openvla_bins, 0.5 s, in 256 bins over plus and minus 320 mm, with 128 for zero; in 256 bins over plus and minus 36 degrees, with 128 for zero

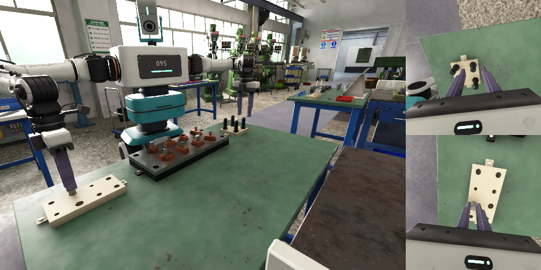R -372 137 529, 2 93 36, 73 23 -64, 17. L 221 -115 1013, 2 93 36, 73 23 -64, 48. Base. Camera 1184, -2 -93 -36

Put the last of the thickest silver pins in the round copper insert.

132 105 125 128 128 128 1 128 128 128 128 128 128 95 128 128 128
